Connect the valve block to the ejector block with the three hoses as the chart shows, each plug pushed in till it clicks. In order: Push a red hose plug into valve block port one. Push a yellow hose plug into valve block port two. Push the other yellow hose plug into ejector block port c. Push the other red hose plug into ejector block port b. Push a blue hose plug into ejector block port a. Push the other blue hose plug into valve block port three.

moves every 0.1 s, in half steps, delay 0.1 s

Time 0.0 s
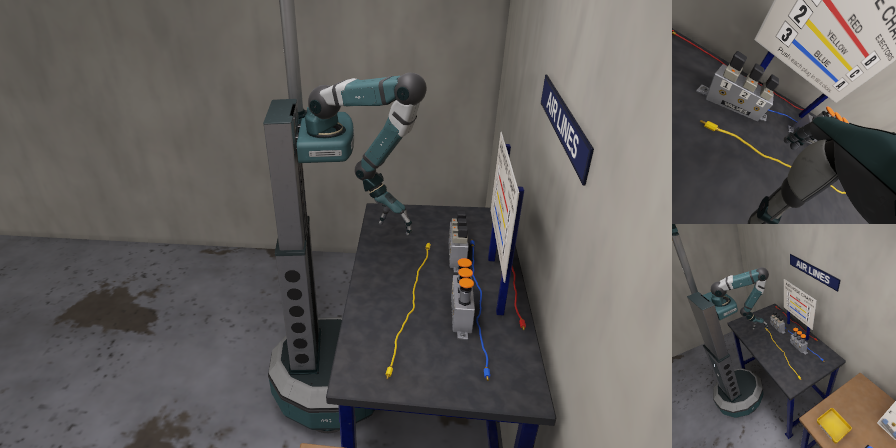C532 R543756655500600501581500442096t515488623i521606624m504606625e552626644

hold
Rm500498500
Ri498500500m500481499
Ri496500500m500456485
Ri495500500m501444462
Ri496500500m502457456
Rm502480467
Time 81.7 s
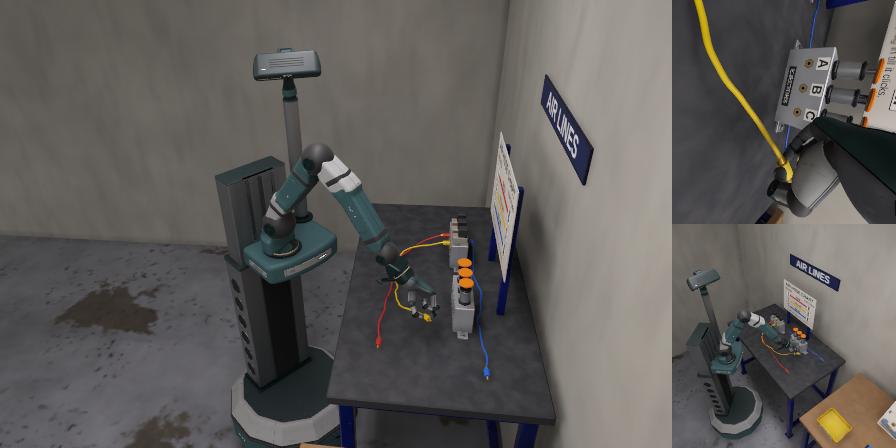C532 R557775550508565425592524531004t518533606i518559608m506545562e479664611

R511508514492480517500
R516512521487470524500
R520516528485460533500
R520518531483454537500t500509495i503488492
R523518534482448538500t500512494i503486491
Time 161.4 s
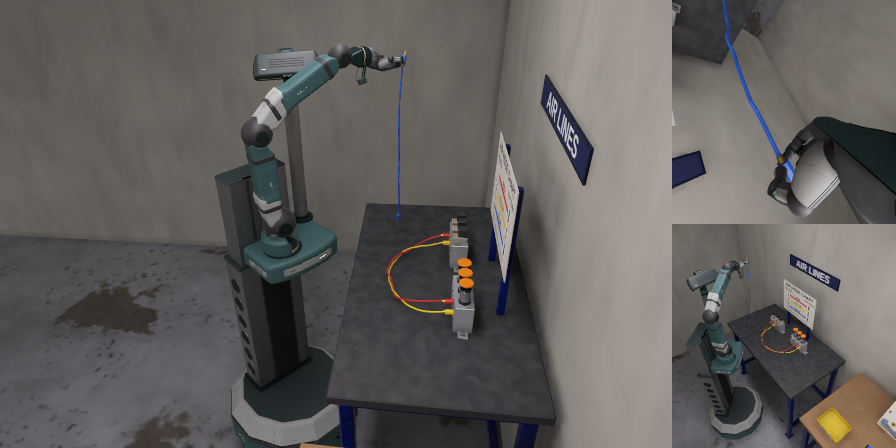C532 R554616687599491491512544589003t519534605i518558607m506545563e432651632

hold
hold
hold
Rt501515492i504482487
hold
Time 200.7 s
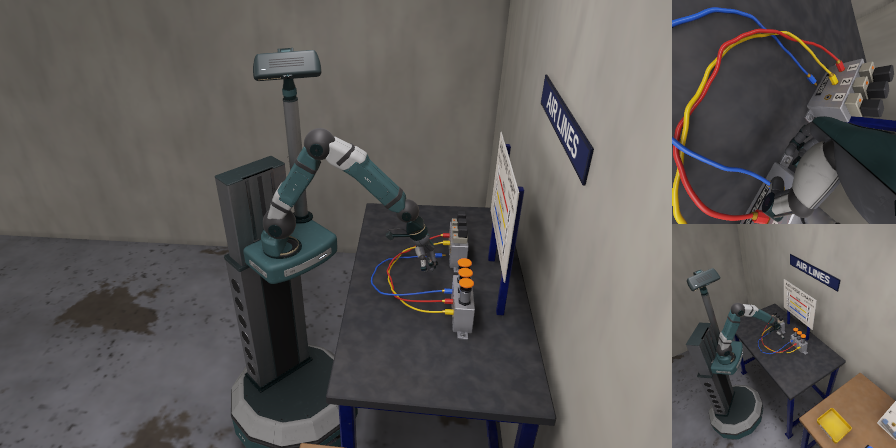C532 R567771605514577437555547569023t517521607i517573608m506544574e481661629

R485486555535556473500
R491492552537554474500
R496498550539552474500
R502502549541550473500
R506504548544550473500
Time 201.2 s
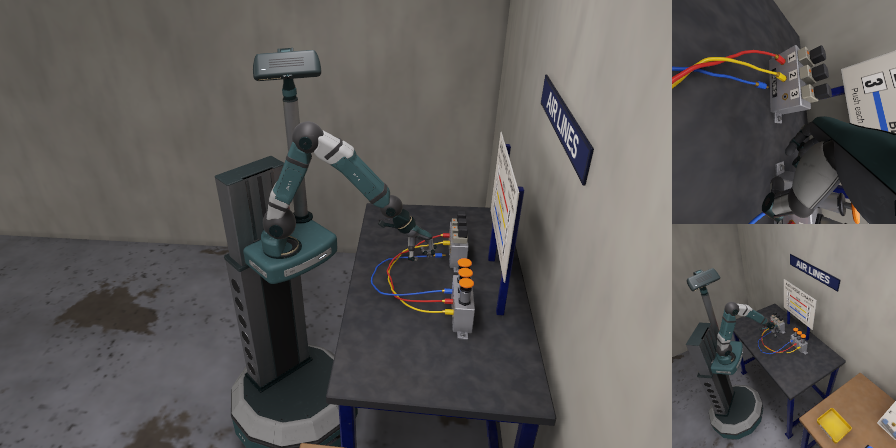C532 R564769619509591459590510542023t517521607i517573608m506544574e472656633

R507506547546548473500
R506508548548546474500
R505510547551544477500
R502512547554542480500
R500520545554540485500
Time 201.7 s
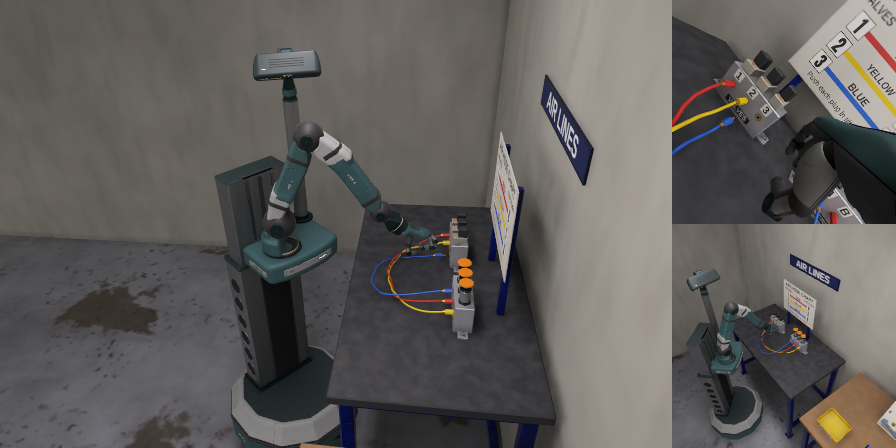C532 R566771632520598496598480498023t517521607i517573608m506544574e472656635

R499528547555538492500
R498536548557538500500
R495544548558540504500
R493546547555538509500
R495542542548534511500
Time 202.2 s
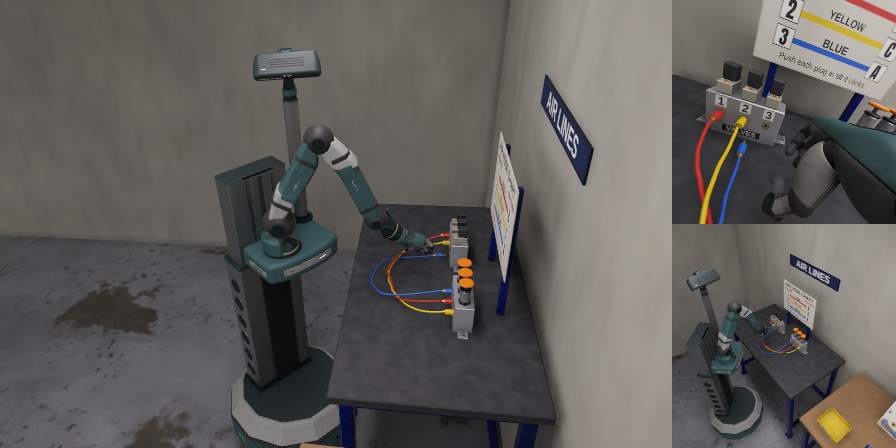C532 R565780646528589535589490455023t517521607i517573608m506544574e480660637

R495532534537526508500
R497522523526518505500
R499512513514510503500
R499504507506504503500
hold
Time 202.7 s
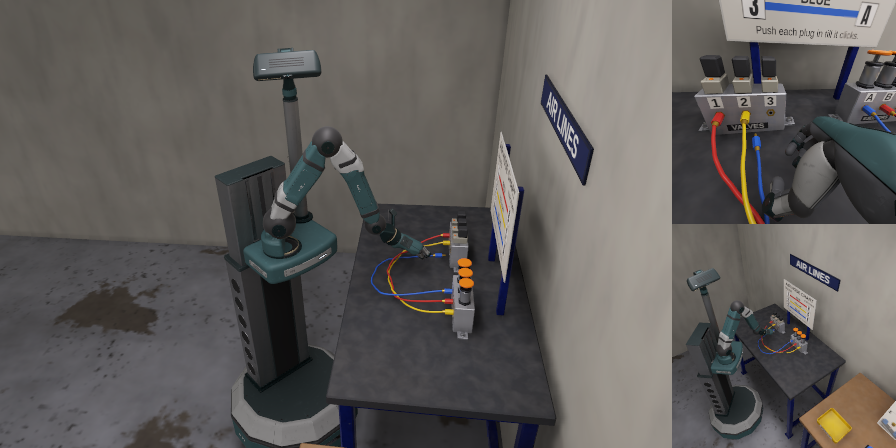C532 R565786653531580551579508439023t517521607i517573608m506544574e486664639

hold
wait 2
R509506503500500497500
R518512507501498493500
R531522514501498490500
R538528518503498486500
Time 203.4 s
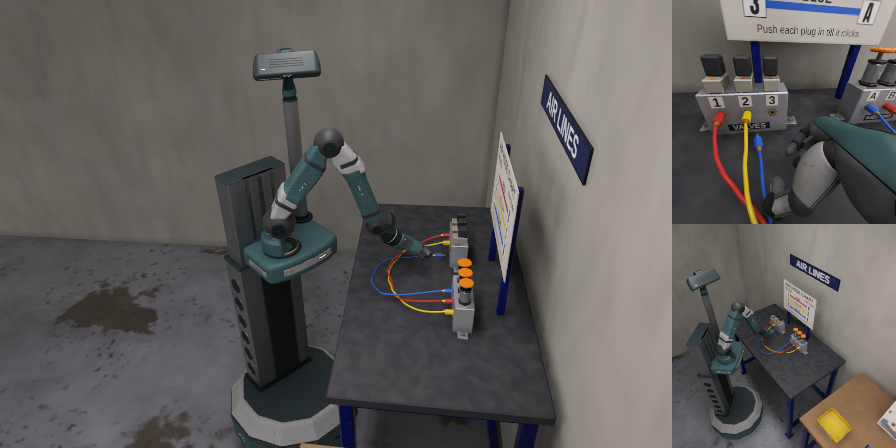C532 R566787654532580551579507440023t517521607i517573608m506544574e488665640

R538530521503496486500
R534528522501496487500
R521524521501496493500
R511522517
R501518510501498499500
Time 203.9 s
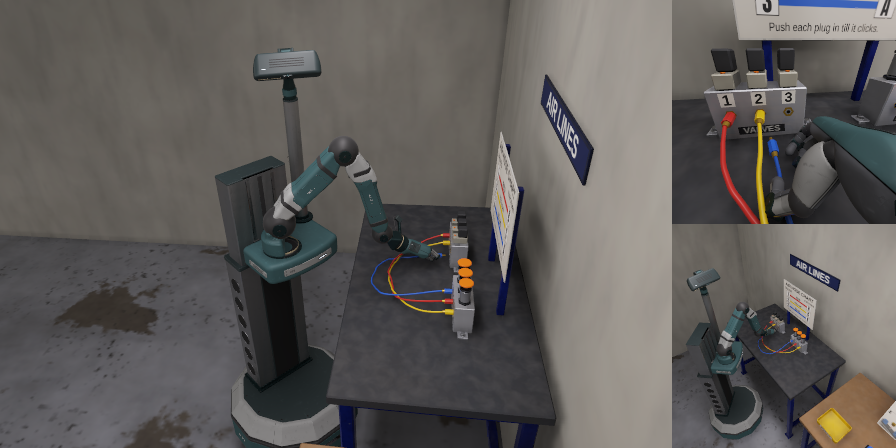C532 R575794660538575554582500442023t516521607i517573608m506544574e499674643

R501514504
hold
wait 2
Rt499500500i499500500
hold
hold
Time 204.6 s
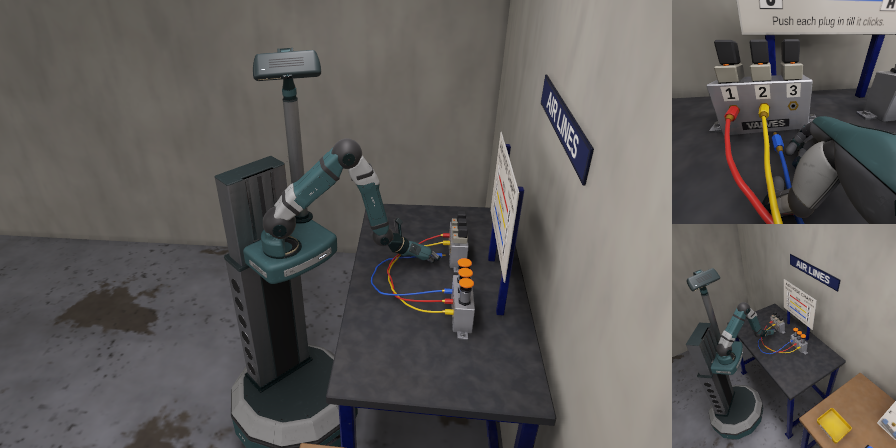C532 R576797661538575554582500443023t517521607i517573608m506544574e502677644

hold
Rt500505500i500495500
hold
hold
Rt500503500i501495500
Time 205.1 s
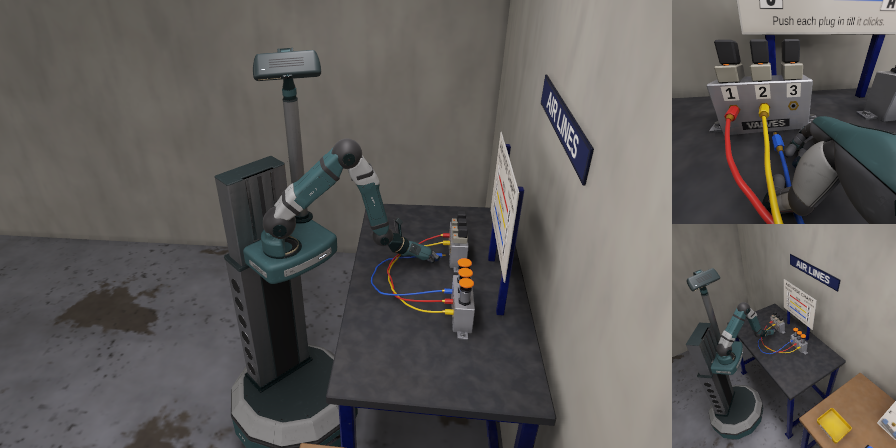C532 R576797661538575554582500443018t517523606i517570607m506544574e502677644

Ri501495500
Rt499497500
Ri500495500
Ri500495500
hold
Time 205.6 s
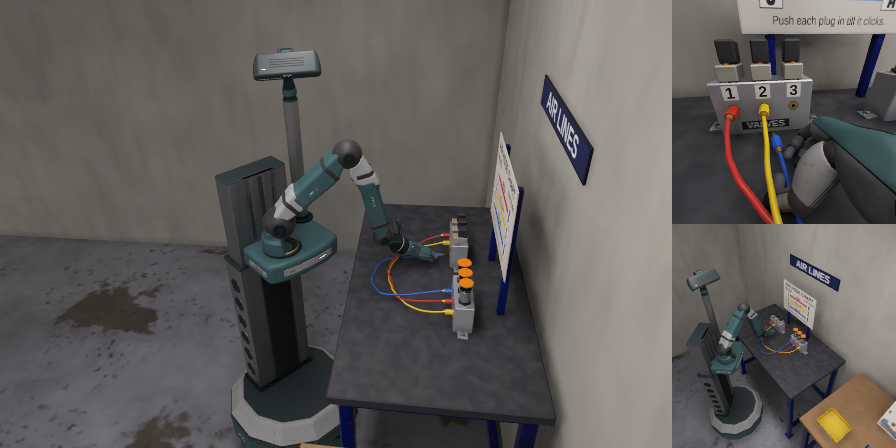C532 R576797661538575554582500443014t517524606i518563607m506544574e502677644

Ri500495500
Ri500495500
hold
Ri500495500
Ri500495500
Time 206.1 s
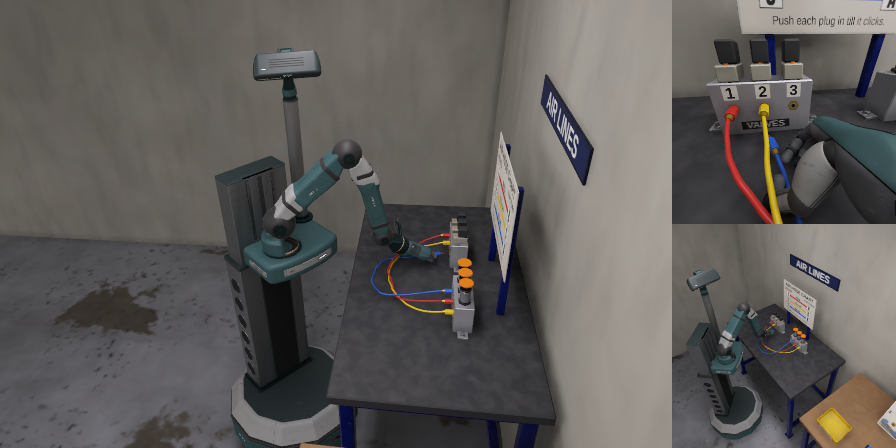C532 R576797661538575554582500443012t517523606i518557608m506544574e502677644

hold
Ri501495499
Ri501495499
hold
Rt499503500i500498499
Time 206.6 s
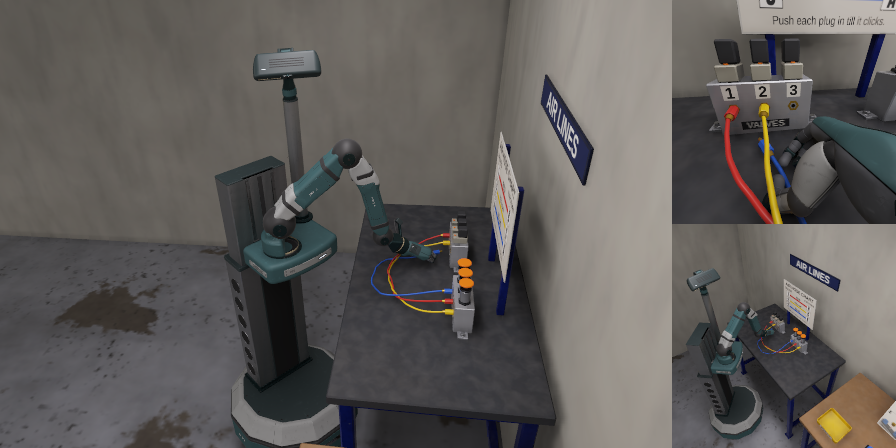C532 R576797661538575554582500443009t517523606i519551608m507543574e502677644

Rt500509498i501493495m500500498
Rt500515496i502489492m500500497
Rt501515495i503487491m500500497
R500500500t501513496i502488491m500500497
Rt502512494m500500497
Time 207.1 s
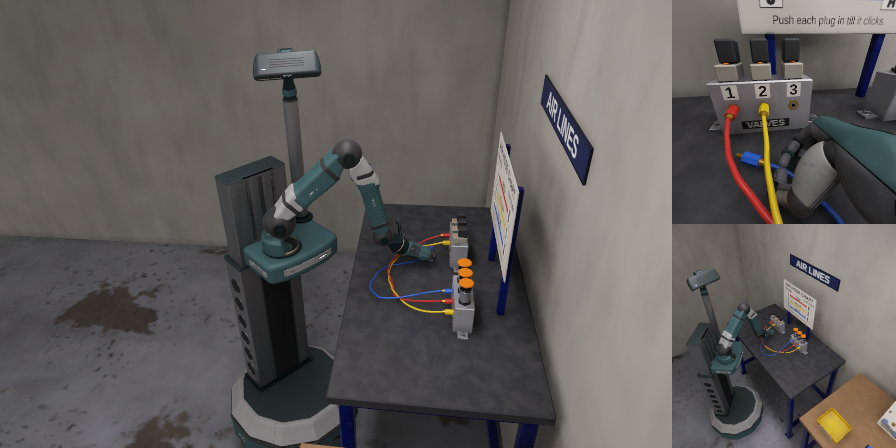C532 R576797661538575554582500443000t518532606i520548607m507544571e502677644

Rt501511495i503488491m500500497
Rt501512493i503486489m500500497
Rm500500497
R500502497t502512492m500500497
R500500494499500501500m500500497
R496500487496500501500m500500497
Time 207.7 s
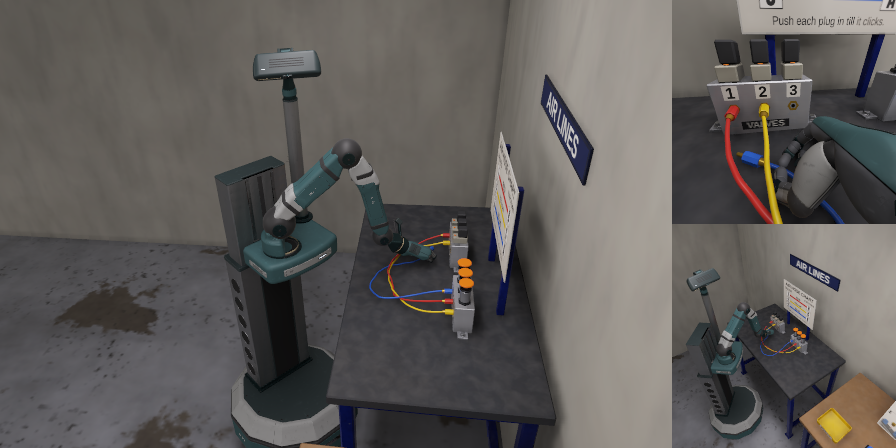C532 R575797661538575554582500443000t517534607i520549608m507544566e502676644

R491498477492498503500m500501498
R488496466485494507500
R486496458479492510500t502511493i503487490m500501499
R483496455477490511500t501506496i502491493
R481498451476488513500t501504496i502492494
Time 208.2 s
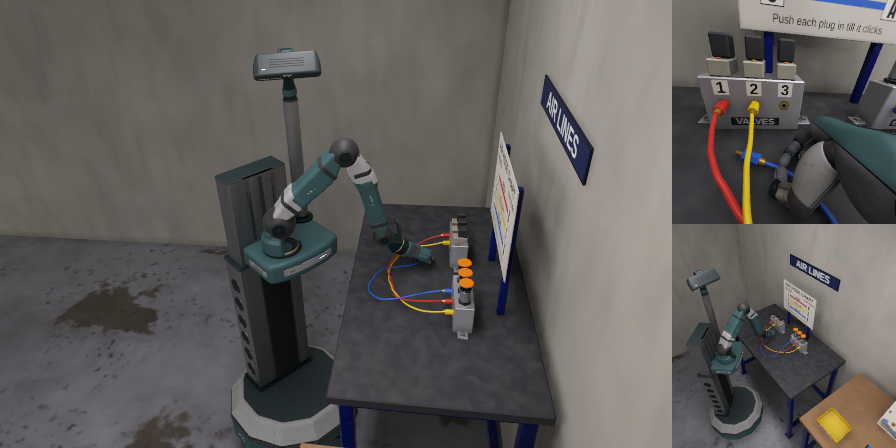C532 R574797655534581549583499445000t517534607i520549608m507545563e499674641

R481500451476488513500
R481500451476486513500t501504497
R483498452477486514500
R484498453480488514500
R487500462485490513500
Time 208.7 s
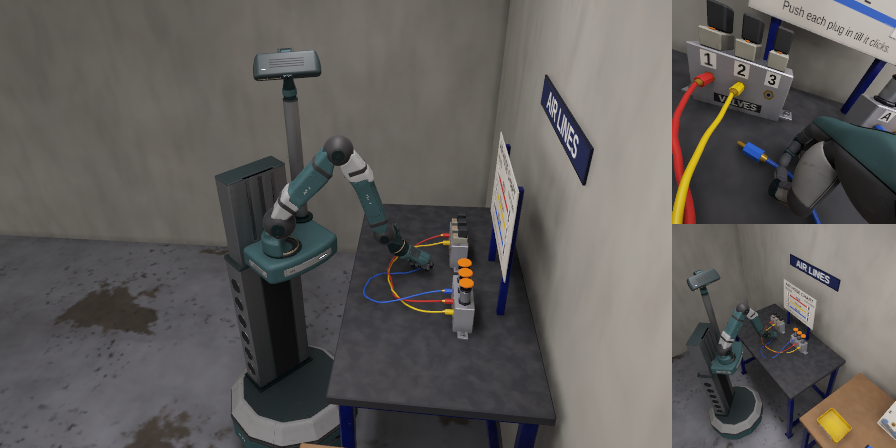C532 R568797641518593531590497456000t518534607i519549608m507545563e494669635

R491500472489492509500
R494502483493496504500
R497502492497498503500
hold
hold
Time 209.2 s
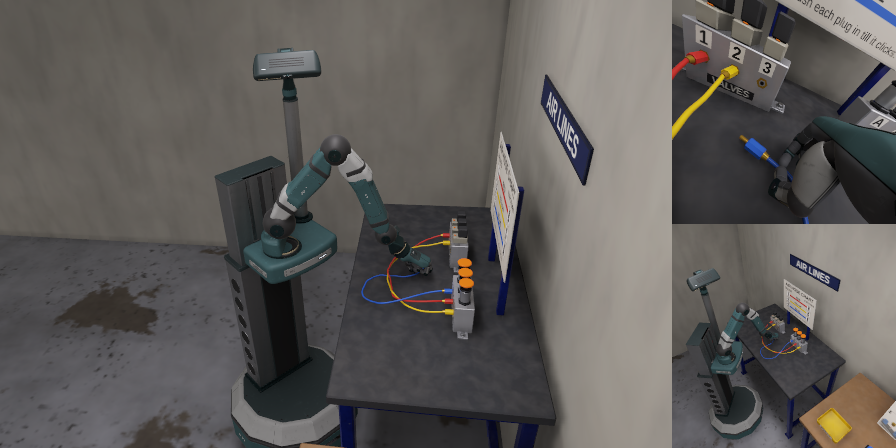C532 R565797635510597524592500461000t518534607i519549608m507545563e493668633

hold
Rt500503498i501495495m500500501
Rt500498499i500505498m500500502
Rt499492500i498516500m500499506
Rt499490501i498519500m499499510
Rt499490502i498518500
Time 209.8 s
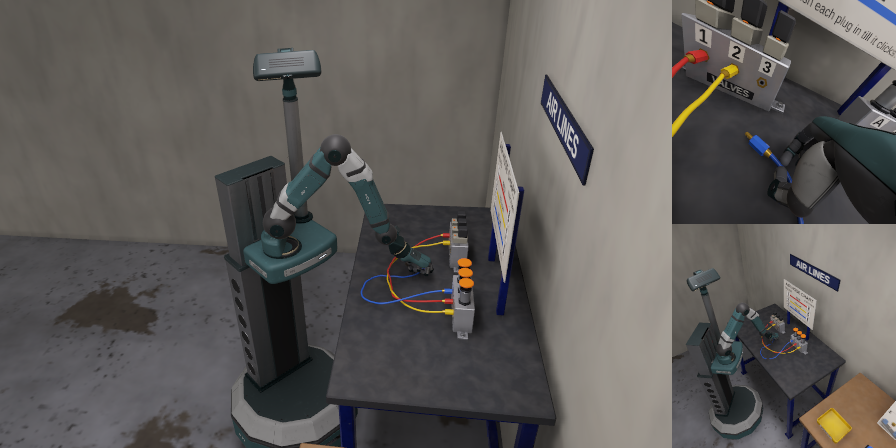C532 R565797635510597524592500461003t518532606i519555607m507545565e493668633

Rt500495500i499509500m500500506
Rt500499499i500502500
Rt500501499m500500501
Ri500499500
hold
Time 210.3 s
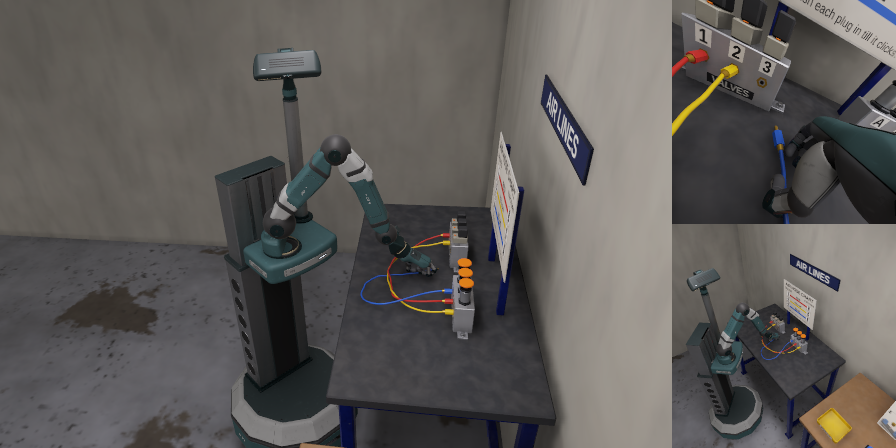C532 R565797635510597524592500461018t517524606i517570607m506544574e493668633

hold
hold
hold
hold
R500492500
